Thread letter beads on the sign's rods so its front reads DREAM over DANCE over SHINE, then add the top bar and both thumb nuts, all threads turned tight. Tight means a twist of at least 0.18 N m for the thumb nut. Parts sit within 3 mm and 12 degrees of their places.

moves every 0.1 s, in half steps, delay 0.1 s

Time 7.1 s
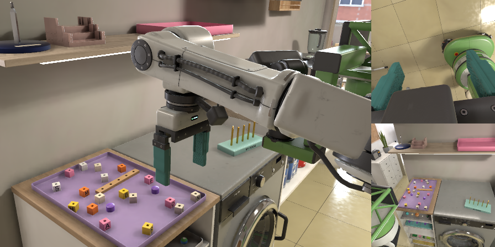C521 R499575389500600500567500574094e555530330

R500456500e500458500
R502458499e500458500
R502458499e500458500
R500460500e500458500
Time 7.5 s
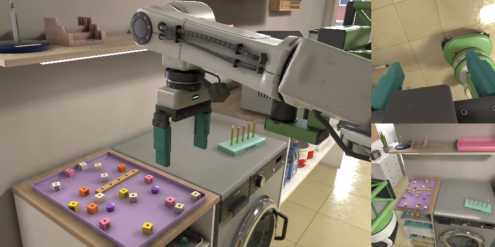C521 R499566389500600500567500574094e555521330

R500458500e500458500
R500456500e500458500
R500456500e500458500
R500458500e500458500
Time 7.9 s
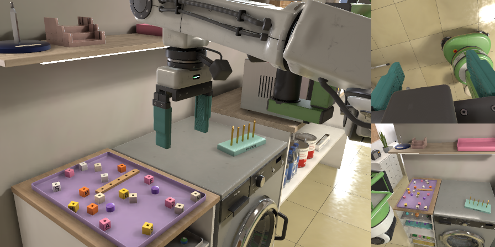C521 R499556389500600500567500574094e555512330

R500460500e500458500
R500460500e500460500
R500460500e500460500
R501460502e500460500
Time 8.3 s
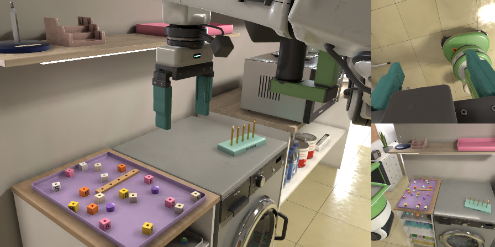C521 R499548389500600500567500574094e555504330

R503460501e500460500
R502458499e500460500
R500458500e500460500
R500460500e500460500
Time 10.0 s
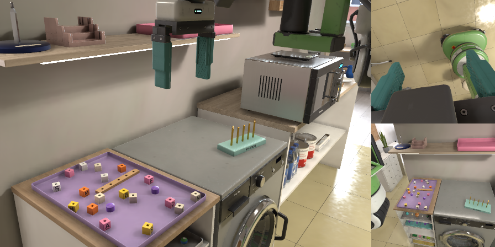C521 R498533392500600500567500574094e553489334

B524486500
B528483500
B532481499
B536480499
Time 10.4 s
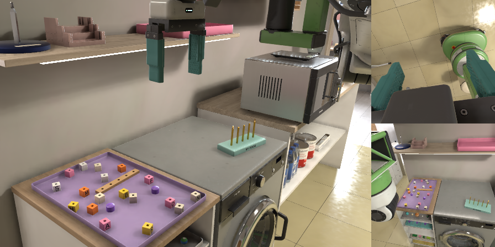C521 R494533405500600500567500574094e549489347

B539478500
B540476500
B542476499
B543476499
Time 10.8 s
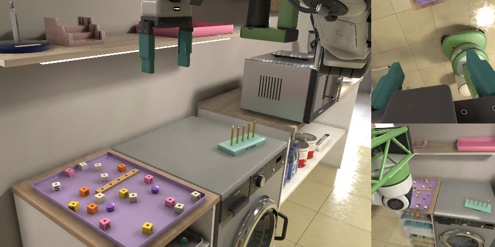C521 R488533424500600500567500574094e543489367

B543475500
B542475500
B540477499
B538478499
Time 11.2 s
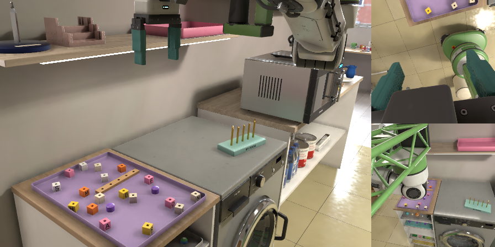C521 R482533444500600500567500574094e536489387

B536479500
B533481500
B529484499
B524486499
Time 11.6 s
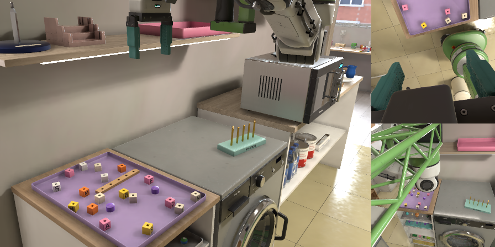C521 R476533461500600500567500574094e531489403

B519489500
B515492500
B510494500
hold
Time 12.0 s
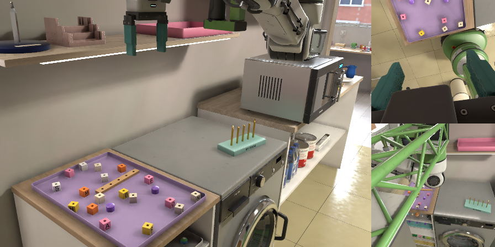C521 R473533469500600500567500574094e529489410

hold
hold
hold
hold
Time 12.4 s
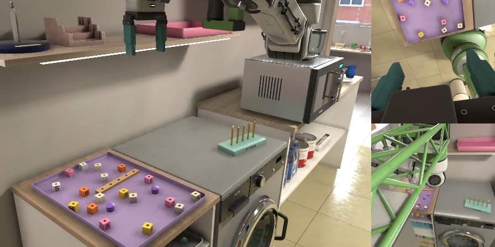C521 R473533470500600500567500574094e529489410

hold
R503518501500504500460
R504540500500508500460
R507570500500514500460
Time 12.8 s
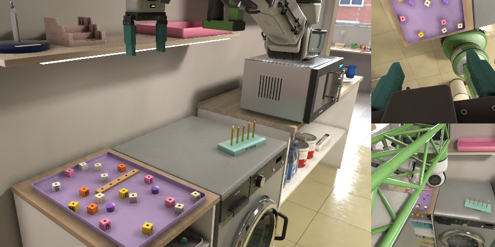C521 R474536470500600500569500573094e528491409

R509590499500518500500e497550483
R510606501500520500460e497556483
R512612500500522500460e499562482
R512616500500522500460e496568486
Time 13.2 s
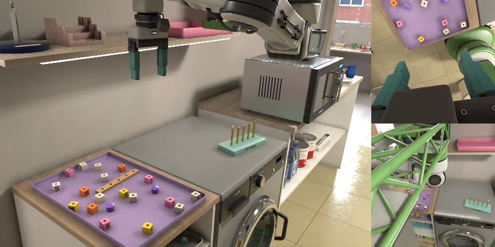C521 R475556470500600500577500563068e527503406

R512614500500522500500e499568487
R512614500500522500500e498566492
R512614500500522500500e499566494
R512614500500522500500e500568496
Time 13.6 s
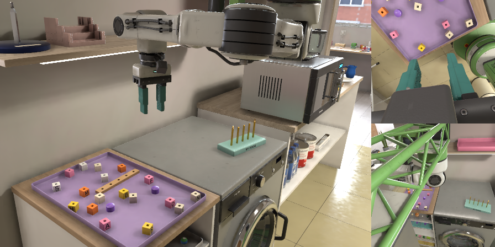C521 R478580470500600500587500550033e527518404

R512614500501522502500
R512614500501522502500
R507614500500522500500e499564505
R496612500500522500500e491558512
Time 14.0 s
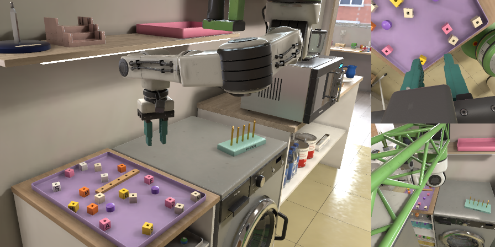C521 R480605470500600500594500535033e527533404

R479608501500524500500e482558520
R449584500500522500500e468548529
R418558500500522500500e451532539
R396528502499522503500e442516544
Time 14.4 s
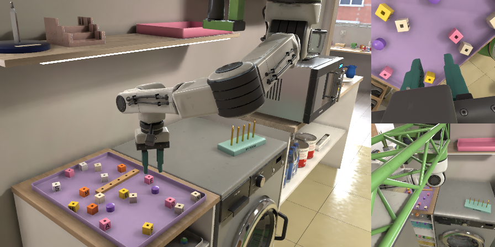C521 R473625470501600500598499519033e520542410

R386508501499522503500e437506550
R382498501501522502500e436498553
R382496501501522502500
R382496501501522502500
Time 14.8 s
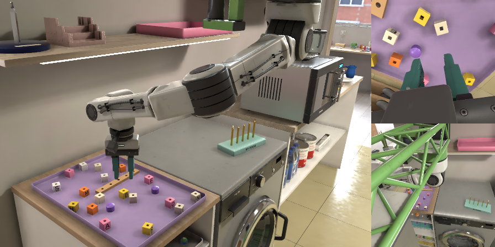C521 R449628470501600500600499502033e507543421

R382496501500522500500
R386496501498522501500
R394496503499520503500
R418496503501516502500
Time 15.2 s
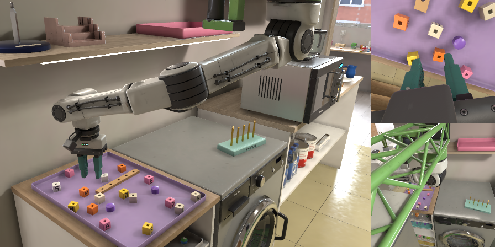C521 R425628470501600500599499486033e494546438

R444496501501510502500
R471494501
hold
hold
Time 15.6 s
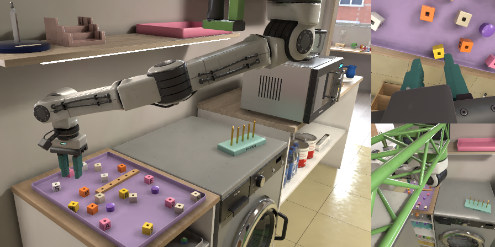C521 R415628470501600500598499480033e490546446

R500498500
hold
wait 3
R498498501
hold
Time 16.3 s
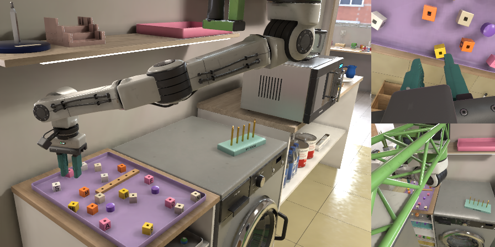C521 R415628470500600500598500480033e490546446

hold
hold
R504500507500506500500
R507504515500512500500
R512508528500522500500
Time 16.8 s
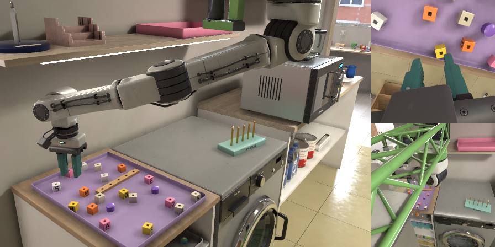C521 R415628471500600500597500477033e490547446

R517512536500528500500e499502503
R520514544500532500500e499498503
R518514545500536500500
R519514547500538500500
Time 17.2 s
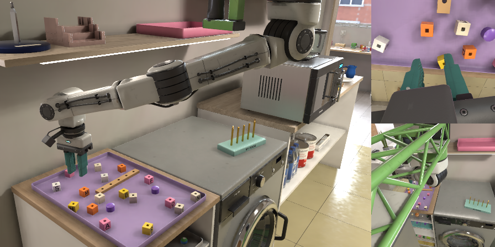C521 R418630479500600500591500458033e490547447

R521512546500536500500
R522514548500536500500
R522514548500536500500
R520516549502536499500
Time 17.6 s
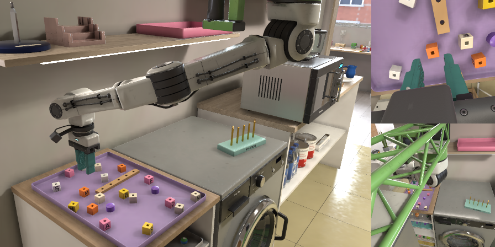C521 R423633489500600500576500435033e489549449

R519514547502536499500
R519514547500536500500
R521514546501536502500e493500516
R521514546500536500500
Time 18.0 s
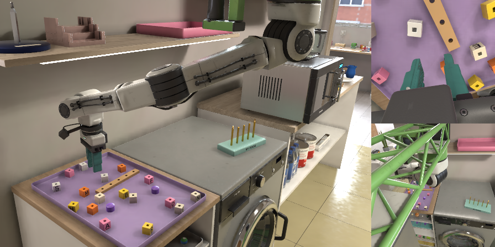C521 R427637499500600500556500417033e488550453

R517510539500532500500
R512508532500524500500
R510506520500516500500
hold
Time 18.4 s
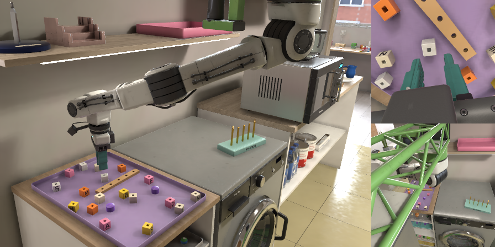C521 R430639507500600500537500407033e487551456

R502500503
hold
hold
R500514500
R500532500
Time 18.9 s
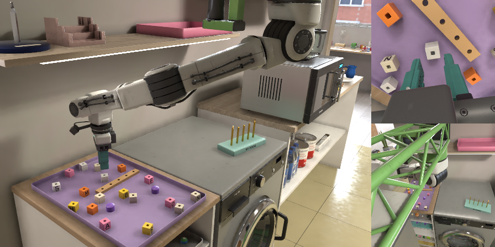C521 R430640508500600500536500407033e488552456

R501546502500502500500
R499550503
R500546500
R500534500
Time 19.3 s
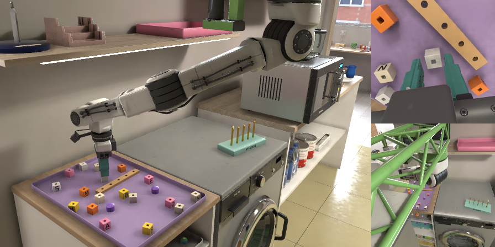C521 R430649508500600500535500406033e489558461

R500516500
R500504500
hold
R502500499500500500481
hold
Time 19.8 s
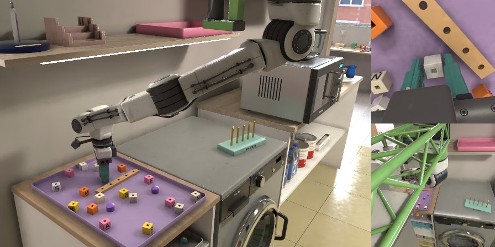C521 R430653508500600500535500406033e489559461

hold
R500498500
hold
hold
hold
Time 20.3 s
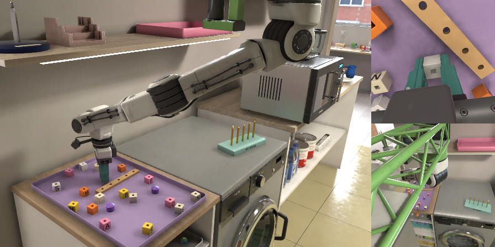C521 R430652508500600500535500406023e489559461

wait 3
R500482500
R501460502500498500500
R508434505500494500500e492456472
R523420514500488500500
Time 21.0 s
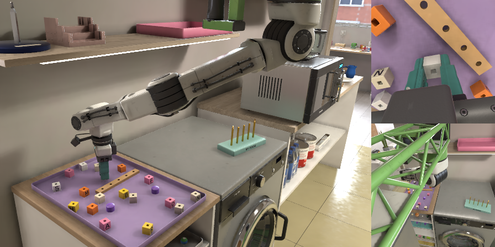C521 R430647508500600500536500407023e488555458

R554434531500478500500
R581458549502468499500
R595476557499462498500e502486485
R597480561499460498500e497490499
